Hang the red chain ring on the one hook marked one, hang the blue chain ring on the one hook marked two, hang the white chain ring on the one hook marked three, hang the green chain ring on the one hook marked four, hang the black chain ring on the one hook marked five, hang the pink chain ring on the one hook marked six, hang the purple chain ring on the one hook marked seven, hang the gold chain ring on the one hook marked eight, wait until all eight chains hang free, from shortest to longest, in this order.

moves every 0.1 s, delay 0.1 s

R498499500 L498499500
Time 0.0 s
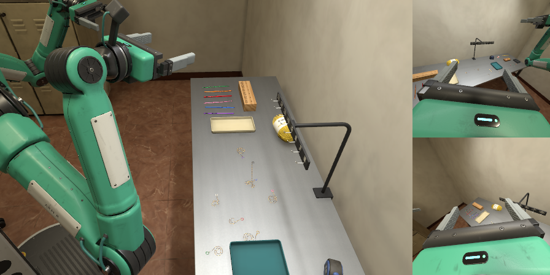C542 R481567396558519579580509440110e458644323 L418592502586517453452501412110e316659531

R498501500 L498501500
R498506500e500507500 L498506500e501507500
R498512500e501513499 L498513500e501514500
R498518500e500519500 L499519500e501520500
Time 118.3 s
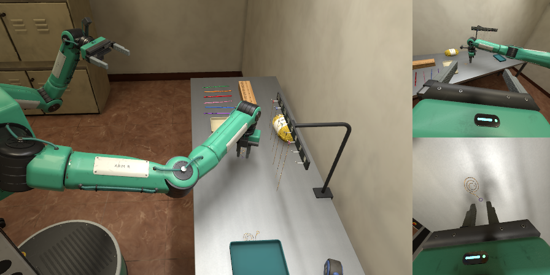C542 R538711459500600499597500475025e480660386 L417627502586517453452501412110e316693531

hold
hold
hold
hold
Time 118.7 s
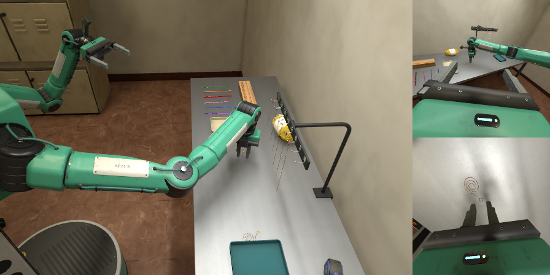C542 R538711459500600499597500474025e480660386 L417627502586517453452501412110e316693531

hold
hold
hold
hold
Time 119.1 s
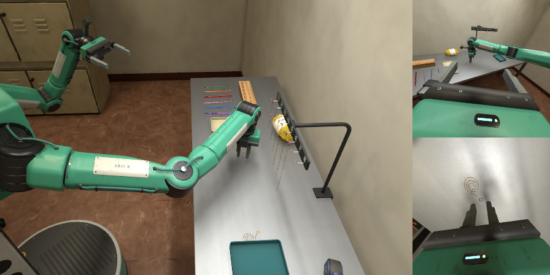C542 R538711459500600499597500474025e480660386 L417627502586517453452501412110e316693531

hold
hold
hold
hold
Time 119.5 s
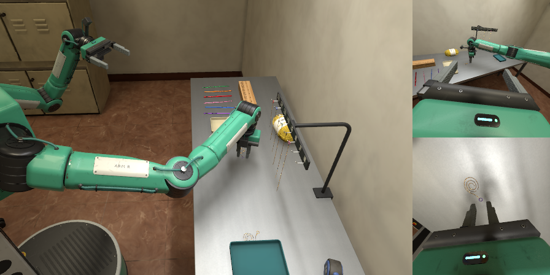C542 R538711459500600499597500474025e480660386 L417627502586517453452501412110e316693531

R499501501500500500493
R499505501
R499508501
R499509501
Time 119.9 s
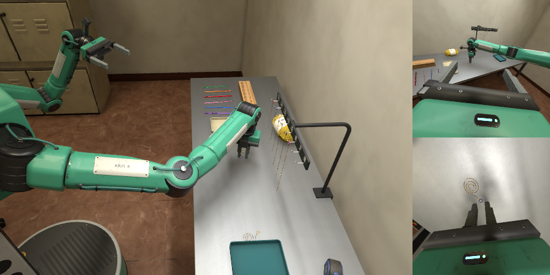C542 R538712459500600499597500474018e480660387 L417627502586517453452501412110e316693531

R499508500
R498505500
R498502500
hold
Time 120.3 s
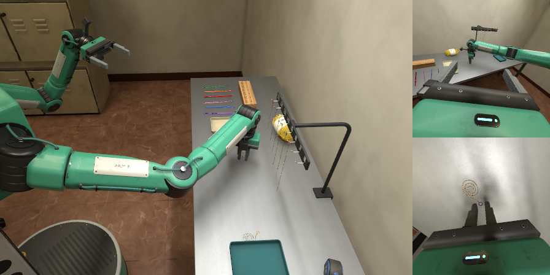C542 R538715459500600500597500474017e479661387 L417627502586517453452501412110e316693531

hold
hold
R498502500499500500497
hold
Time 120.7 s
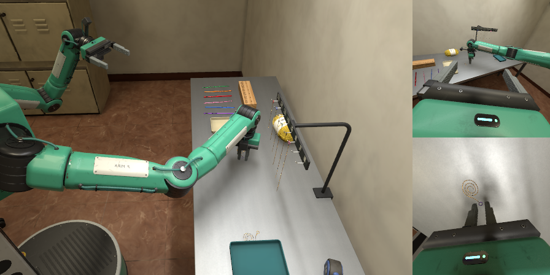C542 R538715459500600500597500474018e479661387 L417627502586517453452501412110e316693531

hold
R499502499500500500497
hold
R499502499500500500497
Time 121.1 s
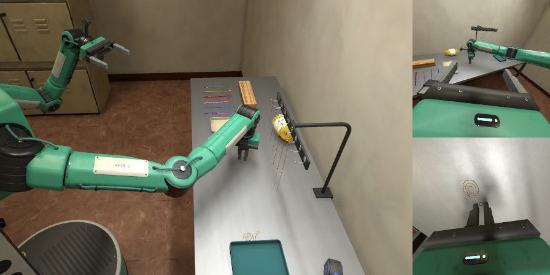C542 R538715459500600499597500474012e479661388 L417627502586517453452501412110e315693531

hold
hold
hold
hold
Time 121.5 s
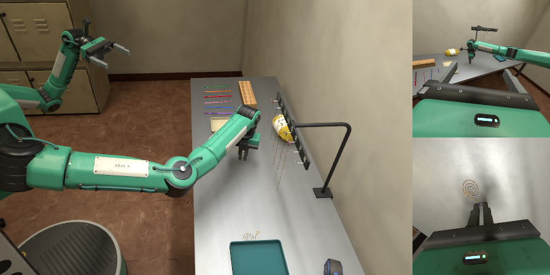C542 R538715459500600500597500474009e479661388 L417627502586517453452501412110e316693531

hold
hold
hold
hold
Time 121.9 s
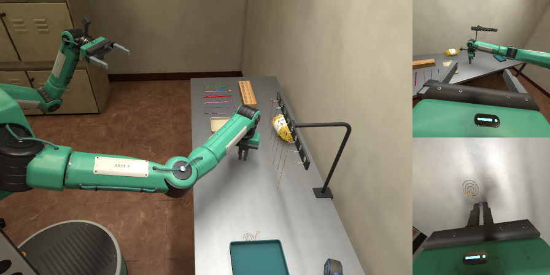C542 R538715459500600500597500474009e479662387 L417627502586517453452501412110e316693531

hold
hold
hold
hold
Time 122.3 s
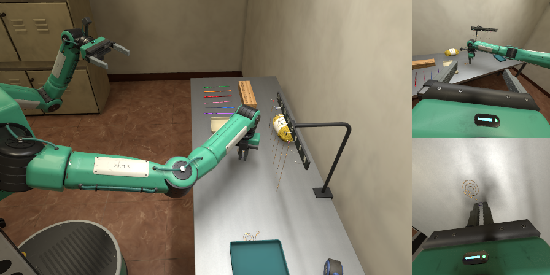C542 R538715459500600500597500474009e479662387 L417627502586517453452501412110e316693531

hold
hold
R498500499
R497498499500501499500
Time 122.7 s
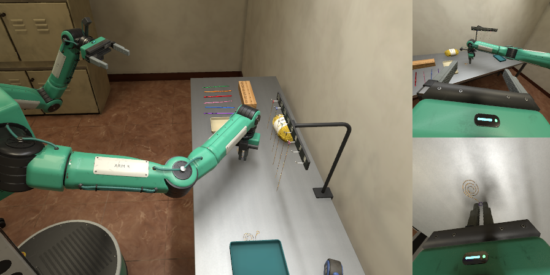C542 R538715459500600500597500474009e479662387 L417627502586517453452501412110e316693531

R495492499502502499500
R494484498503504499500
R494474496505506498500
R493467496507507498500
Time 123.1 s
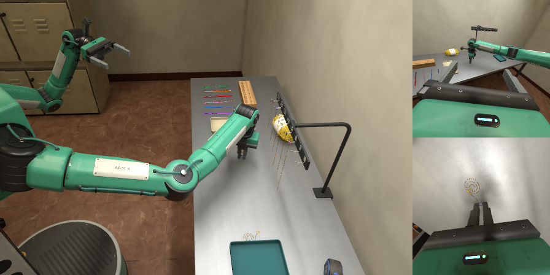C542 R537712459501600502596500471009e480661384 L418627502586517453452501412110e316693531

R494460494509509497500
R495454493510511496500
R497450492510512495500
R499448491510512495500
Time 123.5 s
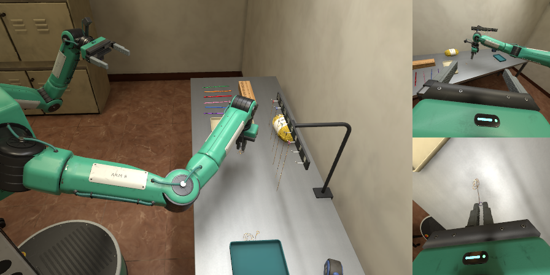C542 R535696456507599514591499458009e481658371 L417627502586517453452501412110e316693531

R500450488511512495500
R501452484511512494500
R501456478510512493500
R500461474509512493500
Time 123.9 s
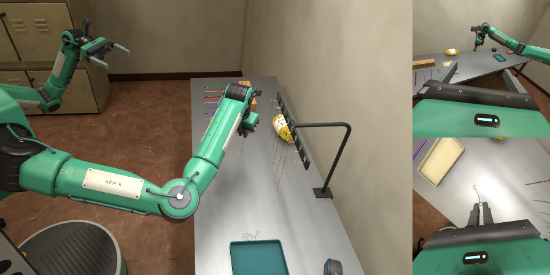C542 R535674451520594527581500442009e482653359 L418627502586517453452501412110e316693531

R500466467508512493500
R501470462508512493500
R502473459507512493500
R501476457505512494500
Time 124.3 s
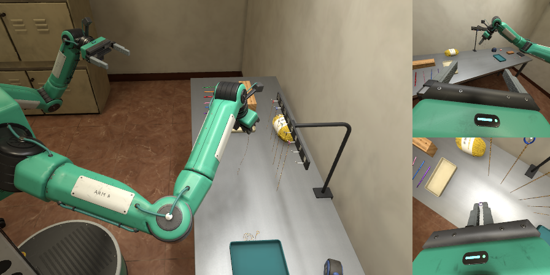C542 R536659437536587534569500428009e478648341 L417627502586517453452501412110e316693531

R501476456503512496500
R501476456502511497500
R501477456501511498500
R502477456500512500500
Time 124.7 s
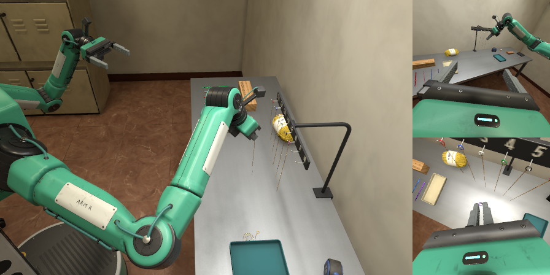C542 R537649417548582531555500416009e472641324 L417627502586517453452501412110e315693531

R502477457500512500500
R503478459500512498500
R506481465501512496500
R509484471502512495500
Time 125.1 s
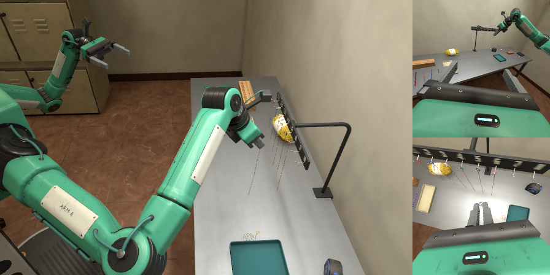C542 R538640398554581522538500408009e465633313 L418627502586517453452501412110e315693531

R512488478502512494500
R516490484501511493500
R518494492501509493500
R518496498501508493500
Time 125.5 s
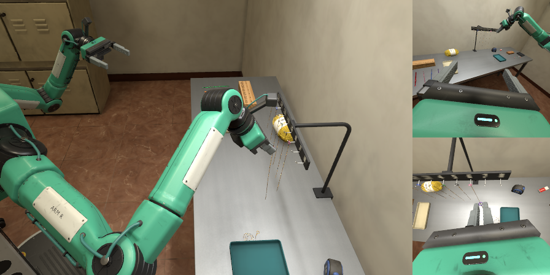C542 R544634388564575514521500402009e462630309 L417627502586517453452501412110e315693531

R515498500501506494500
R511498500501505495500
R507498499500503497500
R504498500500501498500
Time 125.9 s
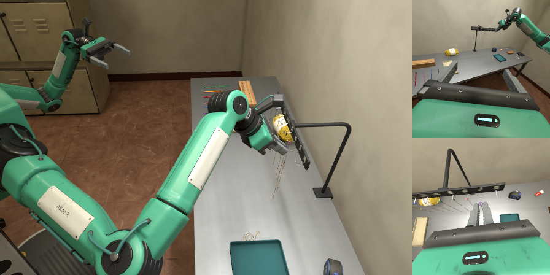C542 R552634388572569508511500401009e465633312 L418627502586517453452501412110e315693531

R501498500
hold
hold
hold
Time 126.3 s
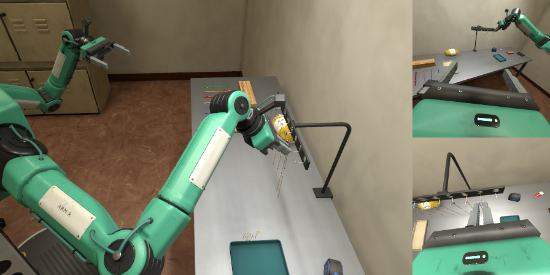C542 R553634387573568508510500401009e465633313 L417627502586517453452501412110e315693531

hold
hold
hold
hold
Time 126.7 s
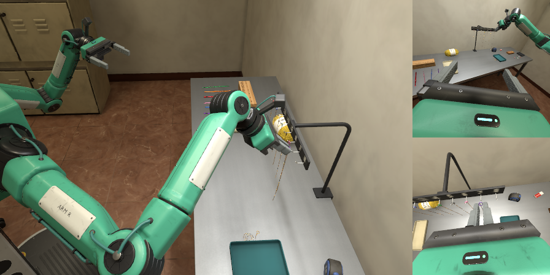C542 R553634387573568508510500401009e465633313 L417627502586517453452501412110e315693531

hold
hold
hold
hold
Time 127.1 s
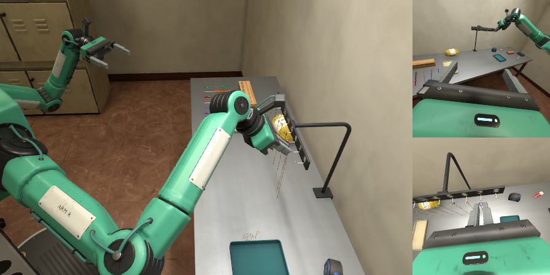C542 R553634387573568508510500401009e465633313 L417627502586517453452501412110e315693531

hold
hold
hold
hold
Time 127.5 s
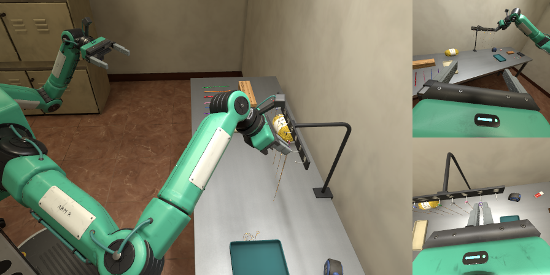C542 R553634387573568508510500401009e465633313 L417627502586517453452501412110e315693531

hold
hold
R500499501
R502500501
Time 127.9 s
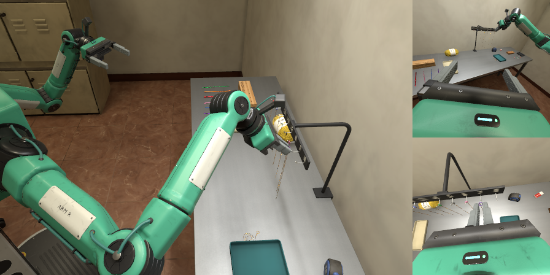C542 R553634387573568508510500401009e465633313 L417627502586517453452501412110e315693531

R503501501
R503502500
R502502500
R501502499
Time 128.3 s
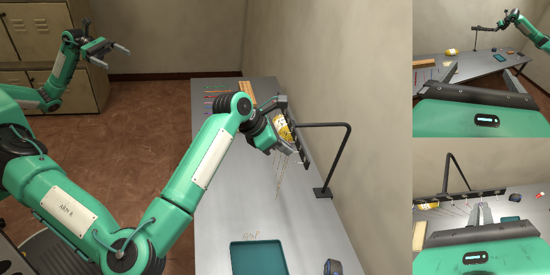C542 R555635388573568508510500401009e466634314 L418627502586517453452501412110e315693531

R501503499
R501503499
R500502500
R500500500
